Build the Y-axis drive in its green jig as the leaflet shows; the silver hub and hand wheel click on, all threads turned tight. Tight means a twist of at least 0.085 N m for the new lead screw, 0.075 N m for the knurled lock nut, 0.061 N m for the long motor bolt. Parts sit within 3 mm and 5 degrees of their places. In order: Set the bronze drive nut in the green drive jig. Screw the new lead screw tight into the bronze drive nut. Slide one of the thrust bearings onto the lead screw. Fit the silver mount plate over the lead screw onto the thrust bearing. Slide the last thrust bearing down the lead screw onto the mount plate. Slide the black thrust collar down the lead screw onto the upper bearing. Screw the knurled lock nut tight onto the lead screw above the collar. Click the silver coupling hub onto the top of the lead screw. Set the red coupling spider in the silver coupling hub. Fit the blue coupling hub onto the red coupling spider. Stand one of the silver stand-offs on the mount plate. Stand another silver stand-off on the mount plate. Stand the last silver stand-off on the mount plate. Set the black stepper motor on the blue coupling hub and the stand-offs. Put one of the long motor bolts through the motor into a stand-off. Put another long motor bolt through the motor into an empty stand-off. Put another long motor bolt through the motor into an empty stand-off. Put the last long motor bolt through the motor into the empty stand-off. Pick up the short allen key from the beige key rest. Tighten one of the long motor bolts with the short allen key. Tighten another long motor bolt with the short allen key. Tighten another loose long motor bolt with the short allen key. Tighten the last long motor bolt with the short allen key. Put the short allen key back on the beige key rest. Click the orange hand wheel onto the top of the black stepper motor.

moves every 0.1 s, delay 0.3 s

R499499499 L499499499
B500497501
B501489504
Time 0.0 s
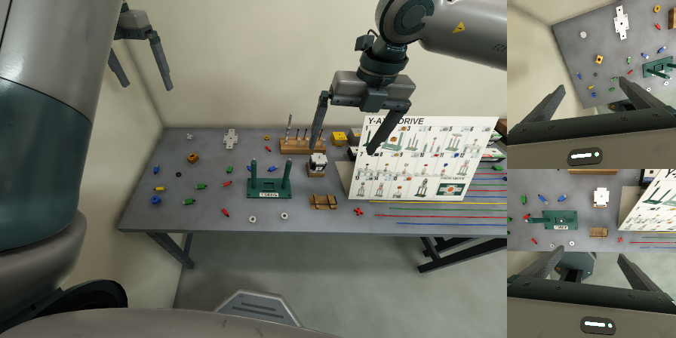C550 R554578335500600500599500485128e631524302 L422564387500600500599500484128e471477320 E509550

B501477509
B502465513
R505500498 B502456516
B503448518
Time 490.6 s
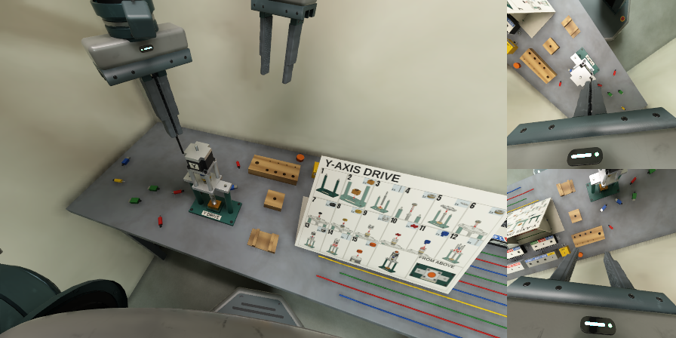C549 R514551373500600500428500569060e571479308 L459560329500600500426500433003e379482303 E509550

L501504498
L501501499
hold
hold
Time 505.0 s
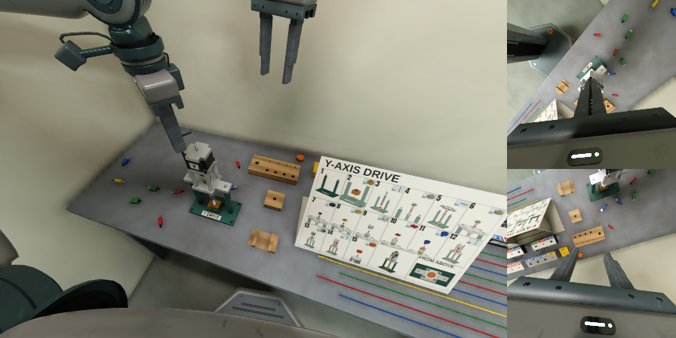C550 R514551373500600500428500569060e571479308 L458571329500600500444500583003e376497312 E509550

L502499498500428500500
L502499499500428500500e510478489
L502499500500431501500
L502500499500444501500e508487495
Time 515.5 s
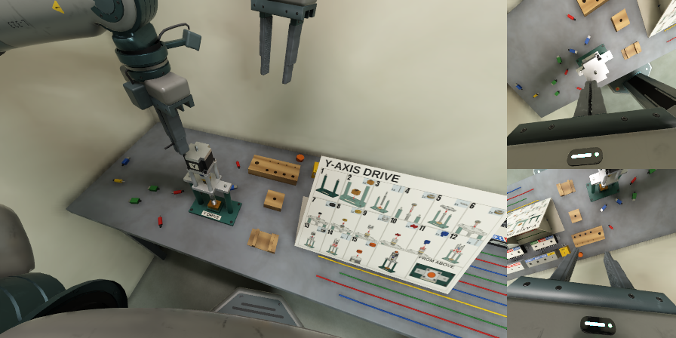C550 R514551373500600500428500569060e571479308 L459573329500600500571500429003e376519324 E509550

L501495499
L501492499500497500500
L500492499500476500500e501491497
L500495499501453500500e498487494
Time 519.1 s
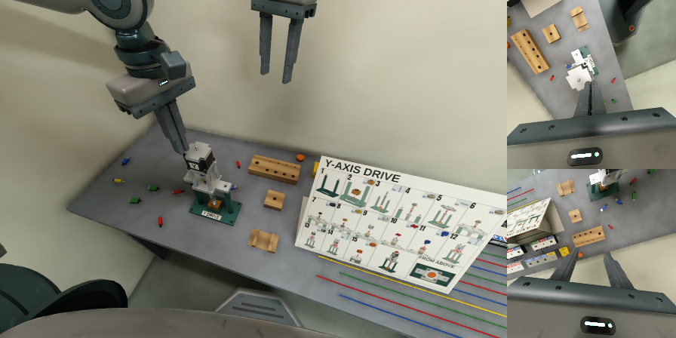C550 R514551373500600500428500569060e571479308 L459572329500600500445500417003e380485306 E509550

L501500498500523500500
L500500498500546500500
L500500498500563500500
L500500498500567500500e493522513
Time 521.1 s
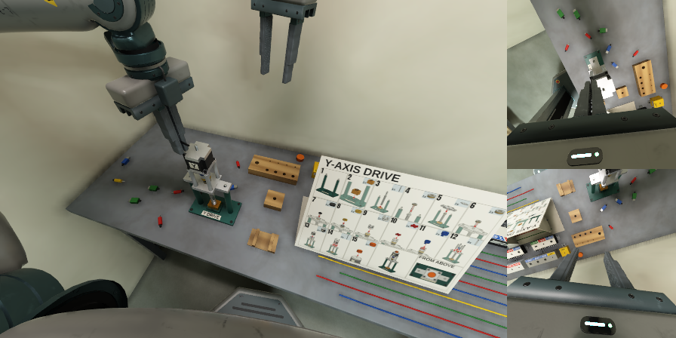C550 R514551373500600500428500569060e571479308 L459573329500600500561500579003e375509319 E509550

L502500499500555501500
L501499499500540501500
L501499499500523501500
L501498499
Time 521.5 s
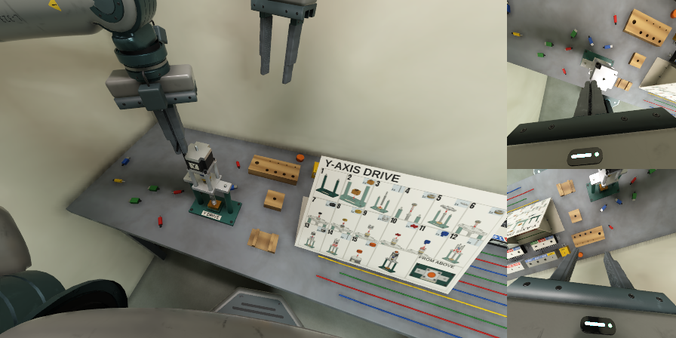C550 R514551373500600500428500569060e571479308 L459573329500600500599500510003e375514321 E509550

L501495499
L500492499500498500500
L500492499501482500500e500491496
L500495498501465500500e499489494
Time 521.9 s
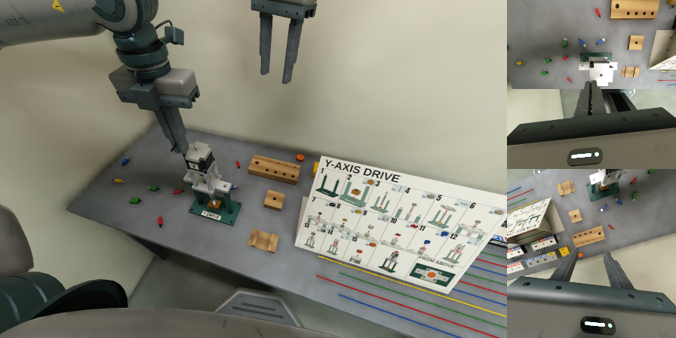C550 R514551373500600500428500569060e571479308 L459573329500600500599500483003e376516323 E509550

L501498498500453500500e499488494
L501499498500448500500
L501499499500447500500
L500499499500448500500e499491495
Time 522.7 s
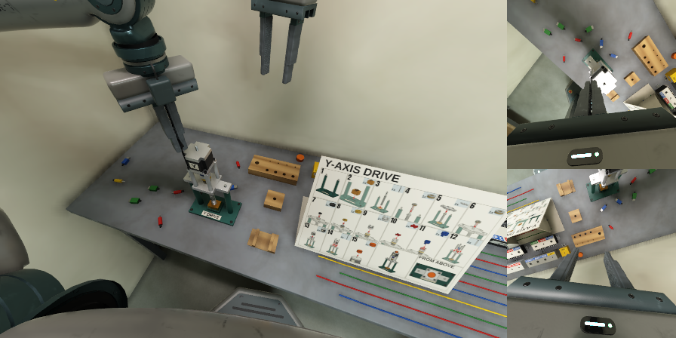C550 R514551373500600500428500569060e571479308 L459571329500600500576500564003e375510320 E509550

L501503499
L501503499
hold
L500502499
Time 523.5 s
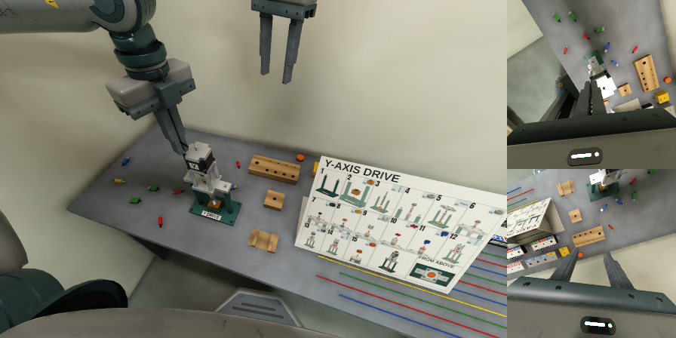C550 R514551373500600500428500569060e571479308 L459573329500600500560500580003e375510319 E509550

L502500499500564501500e503513509
L502500499500569500500
L502500499500570500500e502515508
L502500499500568500500
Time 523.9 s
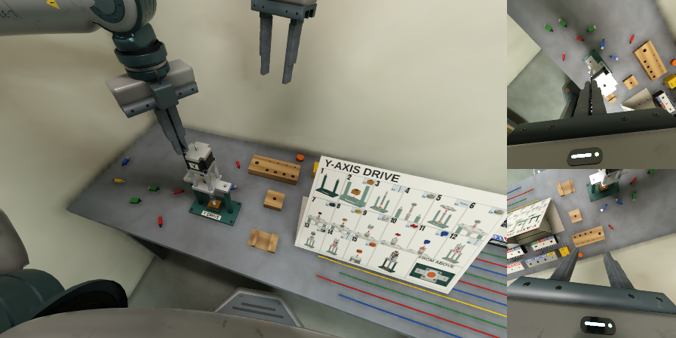C549 R514551373500600500428500569060e571479308 L459573329500600500576500565003e375511320 E509550

L502500499500557500500
L501500498500542501500e502508505
L501500498500525500500
hold
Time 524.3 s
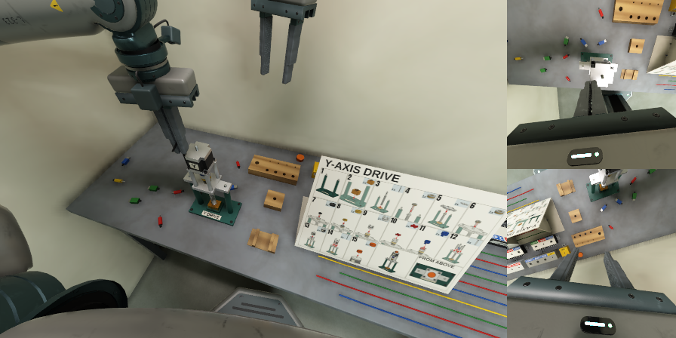C549 R514551373500600500428500569060e571479308 L459573329500600500598500481003e375515322 E509550

hold
hold
hold
L501500499500493500500
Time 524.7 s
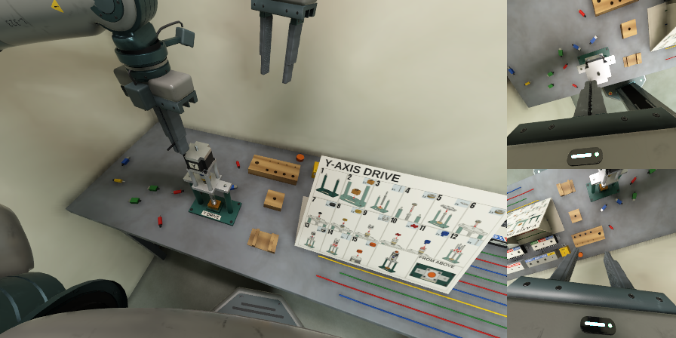C550 R514551373500600500428500569060e571479308 L459573329500600500589500455003e375517323 E509550

L501499499500486500500
L501499499500486500500
hold
L501497499
L501495499
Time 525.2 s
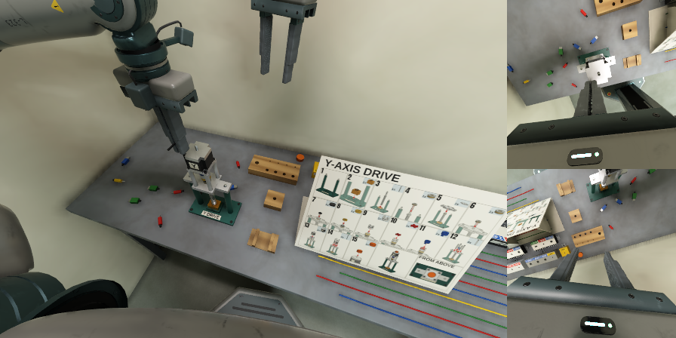C549 R514551373500600500428500569060e571479308 L459573329500600500592500460003e375517323 E509550

hold
hold
hold
L501499498
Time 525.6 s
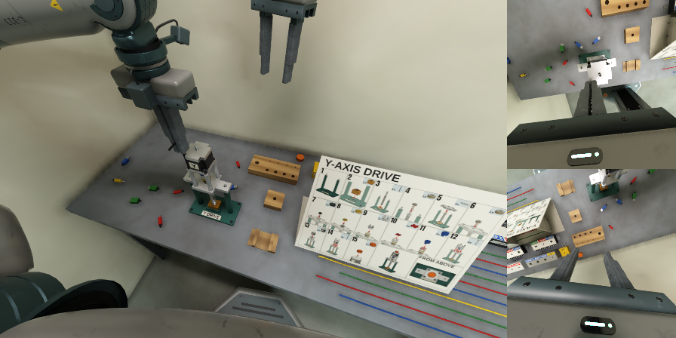C550 R514551373500600500428500569060e571479308 L459572329500600500594500467003e376517323 E509550

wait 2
R499498494498500502480 L501491499
R497496489494500506500 L501480499
R494492481488500512500 L502463499e505481496
R492489473483501517500 L502450498500499501500e507474495
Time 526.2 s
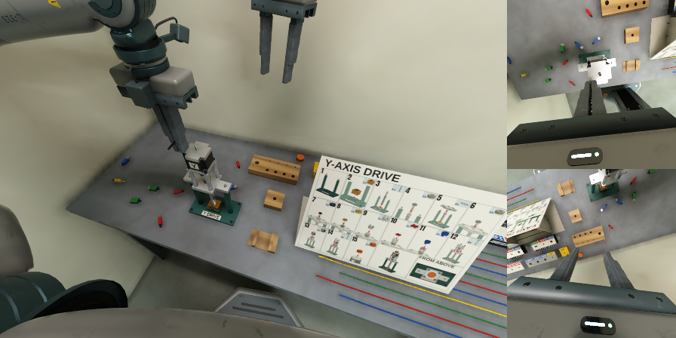C550 R514551373499600499428500569060e571479308 L459572329500600500594500467003e376516323 E509550

R489486468479501521500 L505448498501495500500e508472494
R488485465477500522500 L508452497502488498500e507474493
R487483465476500523500 L514451496504474495500e508470490
R487482465476499523500 L521445496505461492500e510463486
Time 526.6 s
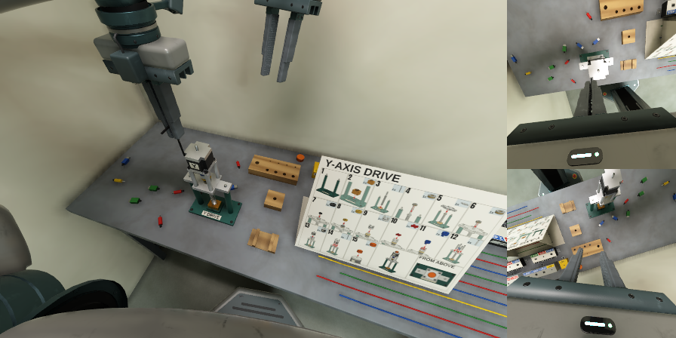C550 R512548366485598485428500569040e576482309 L459559329500600500595500468003e377511321 E509550

R488480465476500523500 L534444493505450489500e516456484
R489480465476500523500 L546449490505445487500e523452483
R490479466475500523500e524534511 L555464487504446486500e528454486
R490479467475500524500 L558479486502451485500e530461490
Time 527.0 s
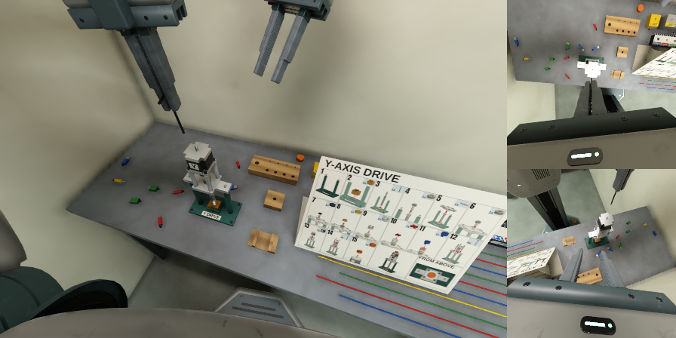C550 R507543354461583460428500569040e585491313 L464542328506600506600494500003e379500317 E509550

R490479469476500523500 L547491488501463488500e525472494
R491480471478500522500 L533497492500475491500e518483497
R493483477482500517500 L518499495500487494500
R495487483487500512500
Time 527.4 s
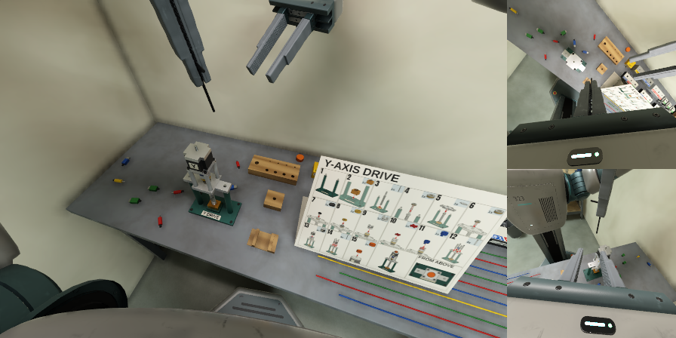C549 R503537345443558442428500570040e594501317 L480530325513598515583480552003e388483312 E509550

R497492490492500507500
hold
hold
hold
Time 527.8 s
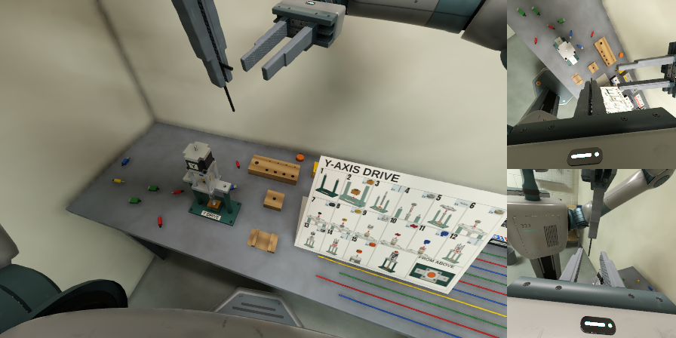C550 R500531336433529431428500570040e601512318 L489530323518596519567474569003e393478311 E509550

R496501493500500500480
R491502488
R485505481
R482506477500499499500
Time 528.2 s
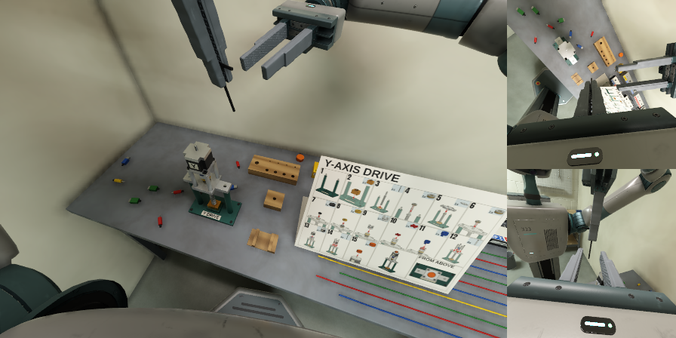C550 R500530336433526431428500570040e602513318 L489530323518596519567474569003e393479311 E509550

R480507475
R481507476
R483506480
R487505484
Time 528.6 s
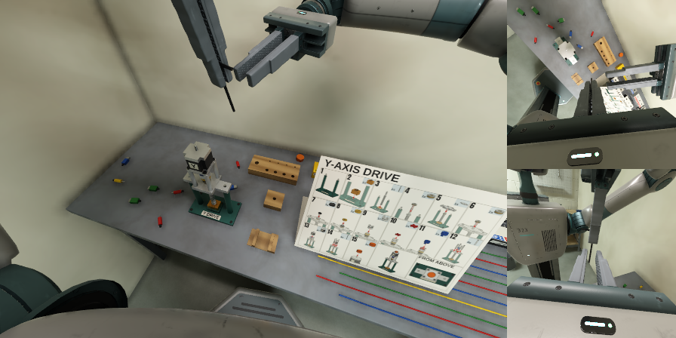C549 R495532329433526430428501569020e602513318 L488530323518596519567474569003e393479311 E509550

R492502490
hold
R499500497
hold
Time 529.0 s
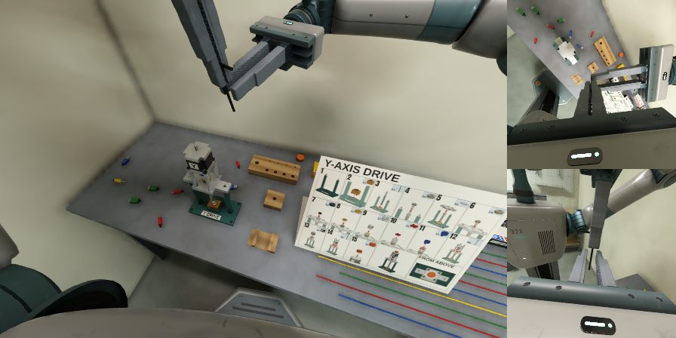C549 R489535323434526430428501569020e601513318 L488530323518596519567474569003e393479311 E509550

R501500498500500500480
hold
R501499499
hold
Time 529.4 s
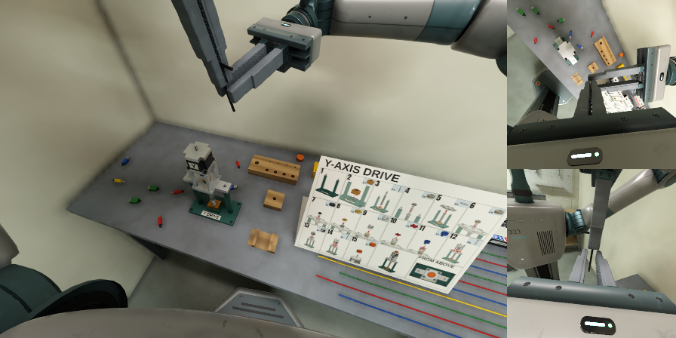C549 R488535323434526430428501569020e601513318 L488530323518596519567474569003e393479311 E509550

L500499499
hold
hold
L500499499500500501519
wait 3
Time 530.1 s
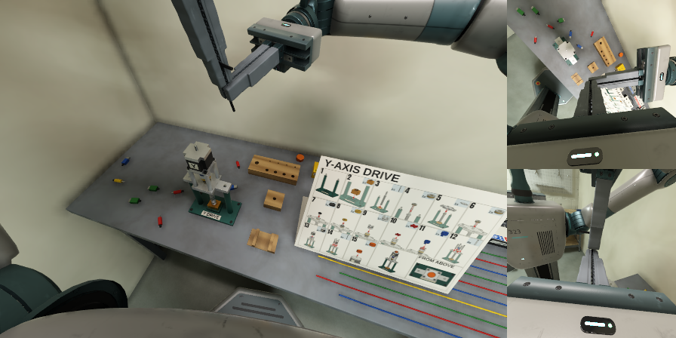C549 R488535323433526430428501569003e601513318 L489530323519596519567474569003e393479311 E509550

L500495497
L498487496
L496474493
L493461490
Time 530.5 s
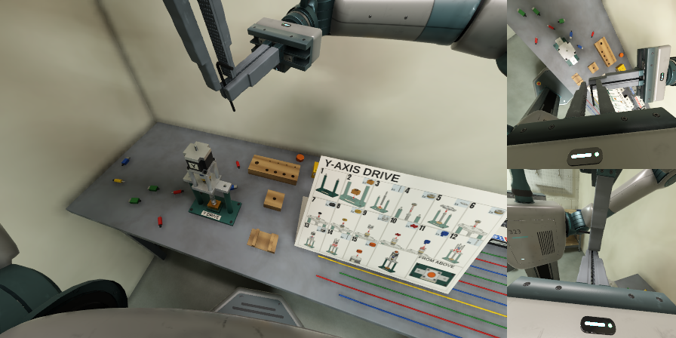C550 R488535323434526430428501569003e601513318 L488530323518597519567474569022e393478311 E509550

R501503497502500501500 L490461487e498489486
R502509495507499502500 L488474484499500501500e496492487
R503523492515496503500e503500499 L483498480497500503538
R505540489525492505500e505501498 L478525476494500506500
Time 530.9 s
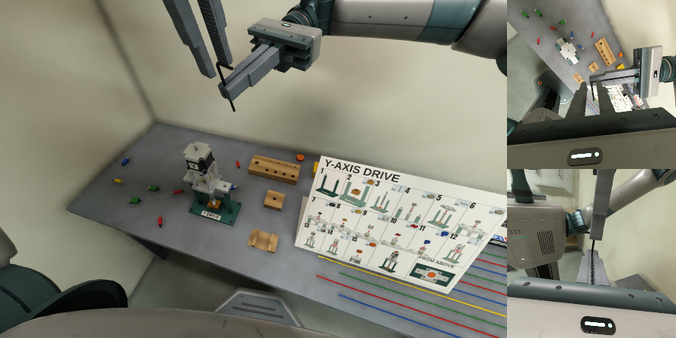C550 R488535323434526430428501569003e601513318 L487522322518597519567474569022e393477309 E509550

R508556486534488507500e507503498 L473546471492500508500
R510567483540484508500 L470559468491500508500
R511573482543480507500 L469562466491500509500
R512575481544476506500 L469560466491500509500e485520507
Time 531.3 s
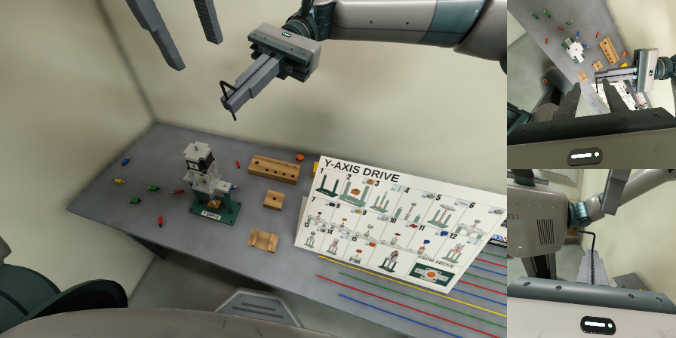C549 R489542321435534432425488565003e603513318 L481519316515598516568478570060e389475305 E509550

R513575482543473505500 L474551470492500507500e489516506
R513574482542470503500 L480538477494500505500e492513505
R513574483540468501500 L488523485496500503500e496509505
R514574483538466499500
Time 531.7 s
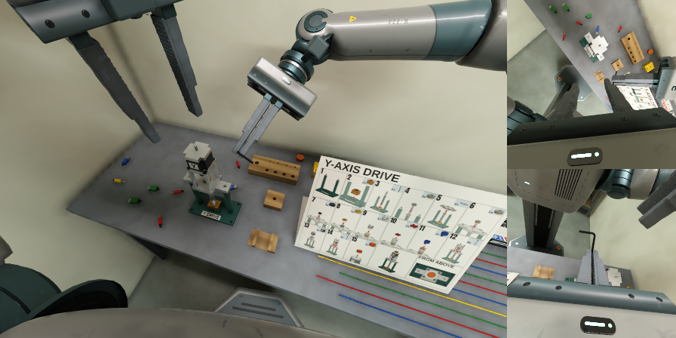C549 R492567315445560442417456533003e606515317 L471540305505600506569492572060e384482307 E509550

R514573484535464498500 L499503497499500501500
R514572484533462496500
R514571484531460493500e450491514
R514570484529459490500e436491516
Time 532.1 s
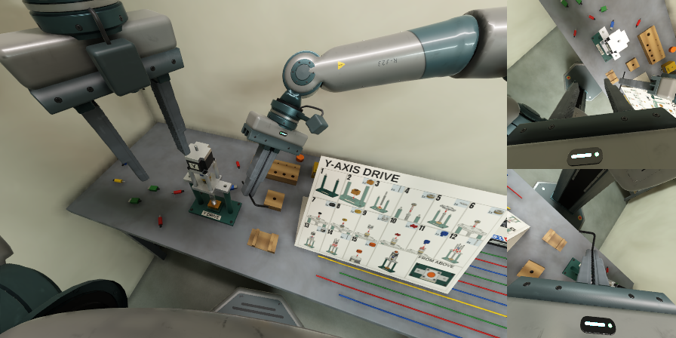C549 R496590310460581457415450484003e602515319 L465551300500600501570499572060e381485308 E509550

R513566485526461489500e429497516
R512558487521464489500e429506514
R509548491516472491500
R507539494510482493500
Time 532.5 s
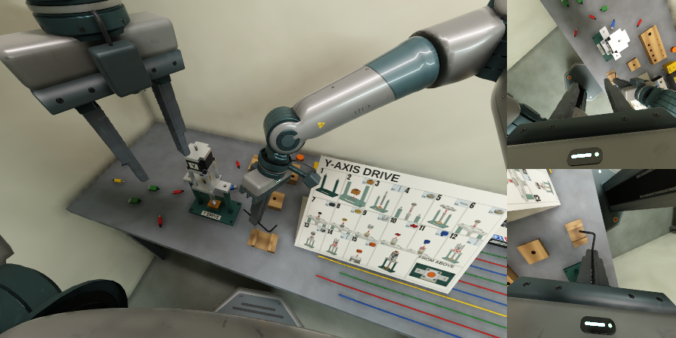C549 R501618304483597481437475427003e587512323 L465551300500600500570500572060e381485308 E509550

R504532496505491496500
R503528497502496498500
R501522498
R501515499
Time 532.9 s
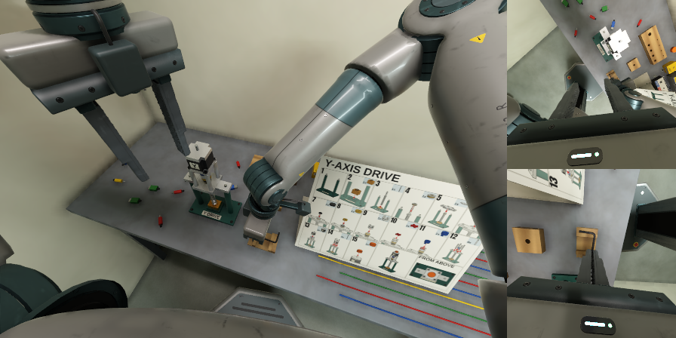C549 R505637300499600498466498406003e566516328 L466551300500600500570500572060e382485308 E509550

R500509499
R500505499
R501504499
R501502499
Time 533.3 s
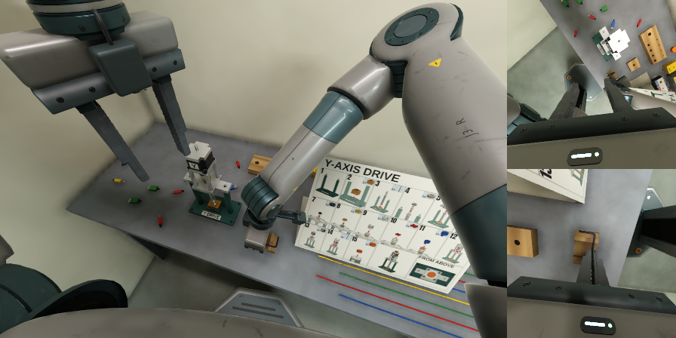C549 R505645299501600500469500405003e562523330 L466551300500600500570500572060e382485308 E509550

hold
hold
R501501499500500500515 L496500505
R501500499 L489499513
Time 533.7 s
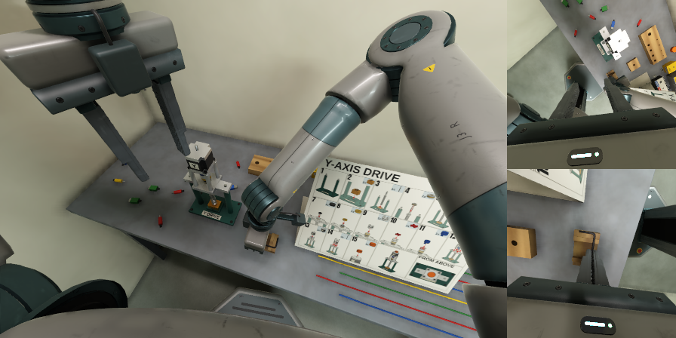C549 R505647300500600500469500405003e562525331 L466551300500600500570500572060e382485308 E509550

R501493499e499491498 L478499528
R501482500 L467499541
R503467506501497500500 L459499551e466536494
R507456513501492500534 L455499556e468535492
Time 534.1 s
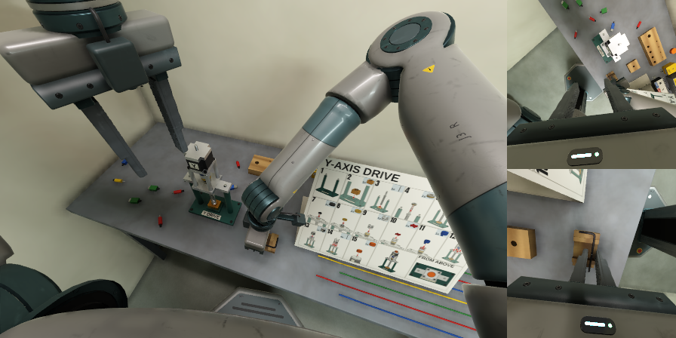C549 R505647300500600500469500405018e562525331 L463551303500600500570500572060e380487308 E509550

R514447524502485499500 L454499558
R520443534503479499500 L453499559
R524443543503475498500 L452499560
R525446548503473498500 L452499560e487522497
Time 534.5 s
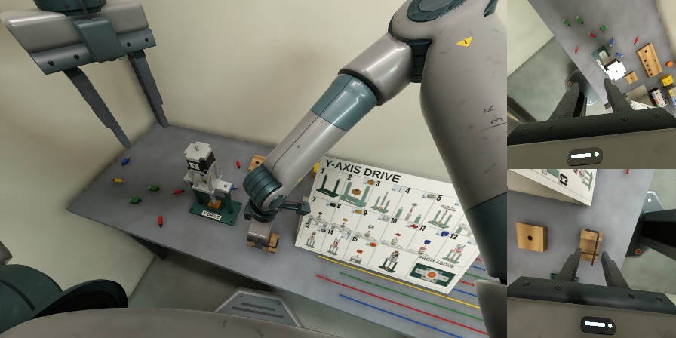C549 R507636303500600501475501403052e565515328 L450551320501600499570500572060e369498306 E509550

R528453553503472497500 L454499558e491516498
R530462558504472496500 L457500554
R533474563504472496500e537499489 L466499542
R535485566504472496500e533509494 L477499530
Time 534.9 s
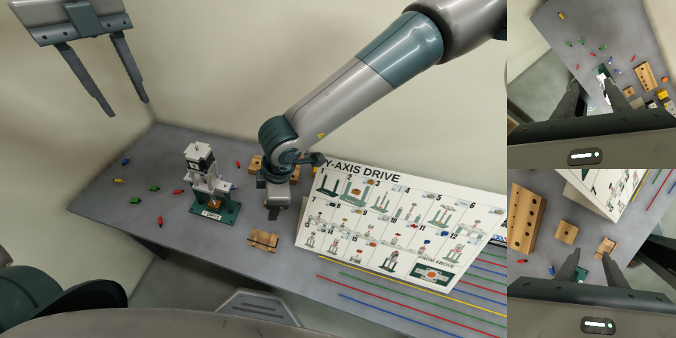C549 R515617318501600505504505400052e579499320 L433551341501600499570500572060e362509304 E509550

R537493568503473496500e528516498 L488498516
R537498568503473495500e522521502
R536503569504473495500e517524505
R535510568504472495500e513528508
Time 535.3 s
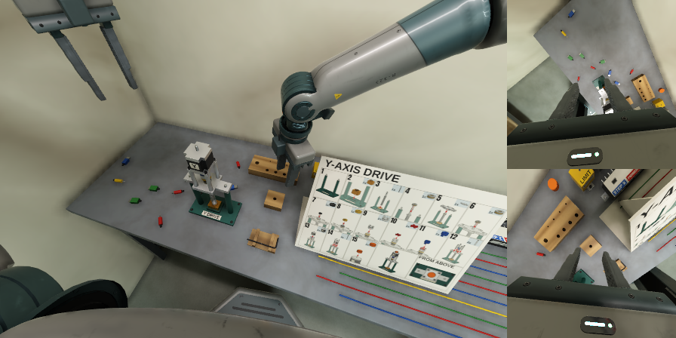C549 R526608340503599510536508407052e593497314 L422551355500600499570500572060e360512304 E509550

R534520566504472494500e508533511
R533531562504472494500e503538514
R530541558504473494500e499542516 L501499499
R527548553504473494500
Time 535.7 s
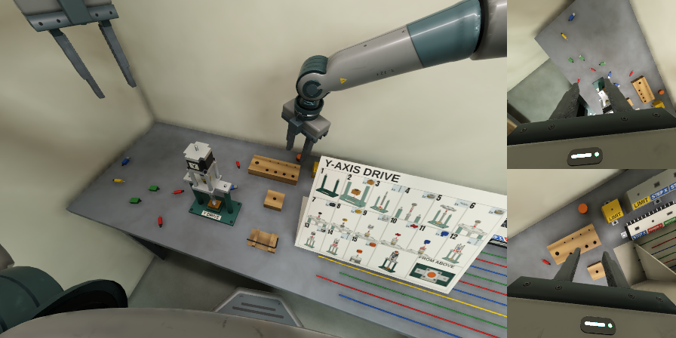C549 R538610364504599514564508424052e601504315 L421551356500600500570500572060e360512305 E509550

R523551546504474493500
R519551538503476493500
R512543525503482495500
R506532513503487497500
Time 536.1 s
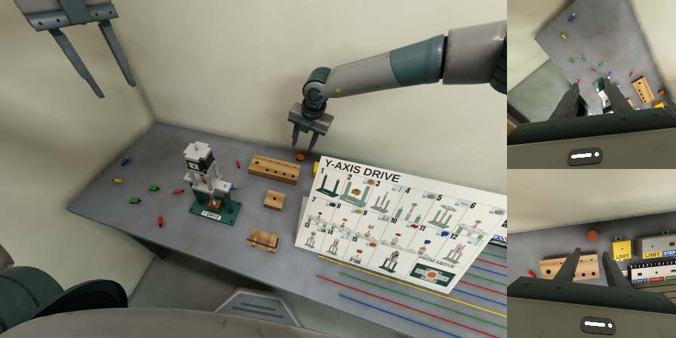C550 R548624384506598519586505449052e602517320 L421551356500600500570500572060e360512304 E509550

R502518504502493498500
R500507500
hold
hold
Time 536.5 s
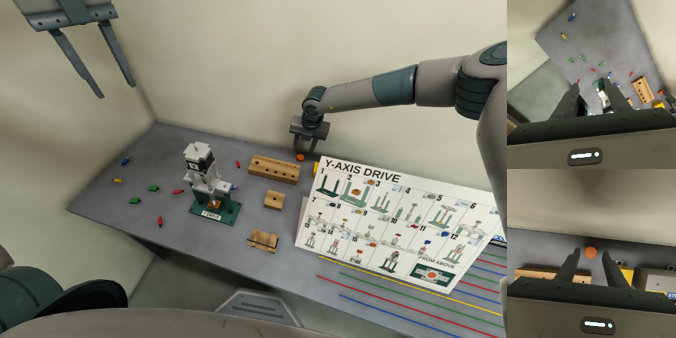C550 R552638392507597522595501467052e600530323 L421551356500600500570500572060e360512304 E509550

hold
hold
R500505498
R500510498
R500517498
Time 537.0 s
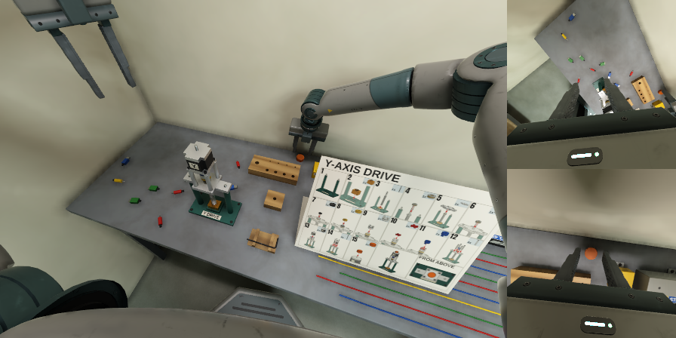C550 R552639393508597523595500469052e599531324 L421551356500600500570500572060e360512304 E509550

R500520499e502526502
R501520499
R501517498
hold
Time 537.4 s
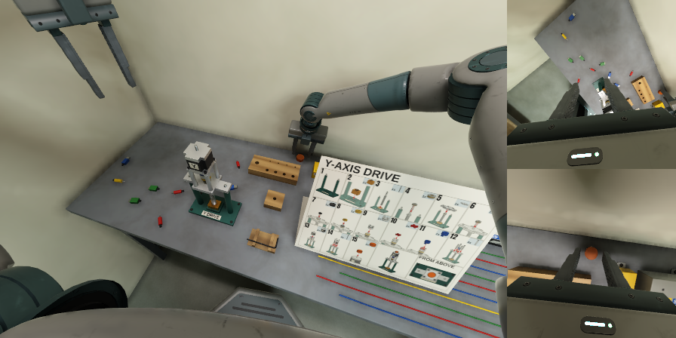C550 R552642392507597523595500469052e599533324 L421551356500600500570500572060e360512304 E509550

R500503499
hold
R501500499
hold
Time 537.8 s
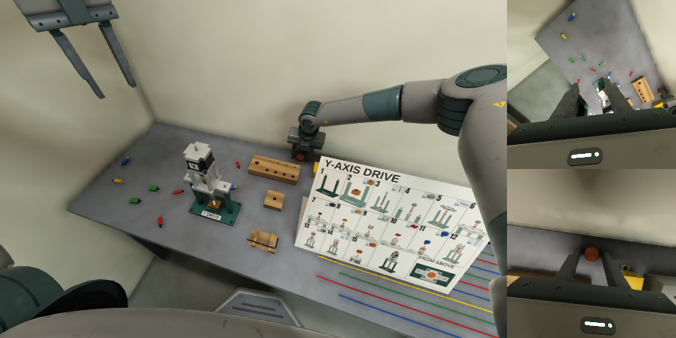C550 R552648392507597523595500469052e600540325 L421551356500600500570500572060e360512304 E509550

hold
hold
R500499499500499500460
R500499499500499500460
R500499499500500500460
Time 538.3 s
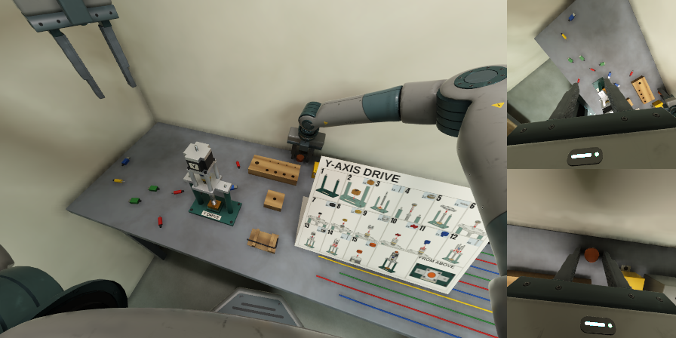C550 R552649392507597523595500469052e600540325 L421551356500600500570500572060e360512304 E509550

R501499499500500500490
R501499499500500500490
R501499499501500500490
hold
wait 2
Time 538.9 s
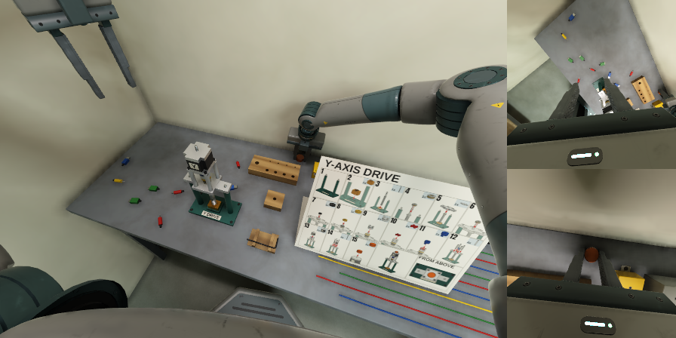C550 R552649392507597523595500469032e600540325 L421551356500600500570500572060e360512304 E509550

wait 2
R500490498
R498480497
R491463492
R482449485
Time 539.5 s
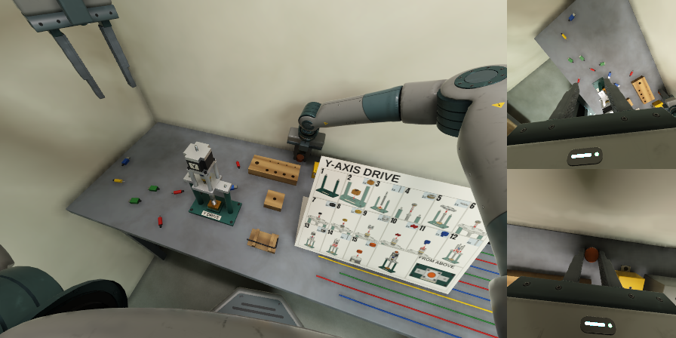C550 R552649392508597523595500469032e600540325 L421551356500600500570500572060e360512304 E509550

R472440478
R466437473499500500500e489457496
R462437471e484456496
R461436471e482456495
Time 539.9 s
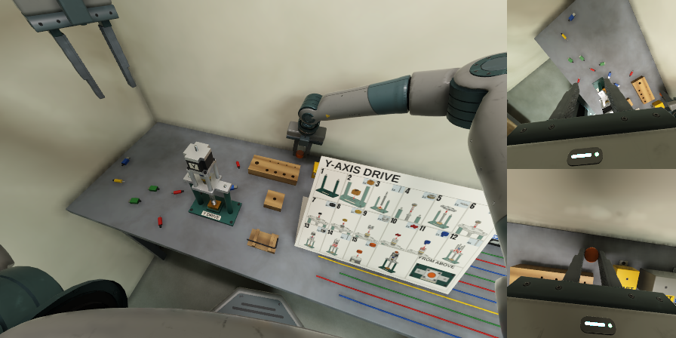C550 R550641391507597524595500469032e600533323 L421551356500600500570500572060e360512304 E509550

R461436470e481458494
R461436470e479460493
R461437470e478460491
R461437470
